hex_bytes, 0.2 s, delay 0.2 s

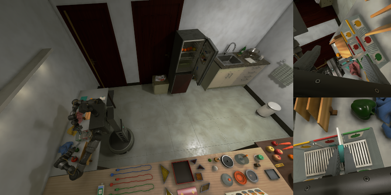R -1049 1552 514, 16 82 -55, -96 0 -27, 11. L -959 1467 328, 22 46 86, -60 76 -25, 94. Base. Camera 1702, -2 79 61, 100 3 0

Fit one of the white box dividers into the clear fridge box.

7DE802831800800800FFF800800800800800800262800800800
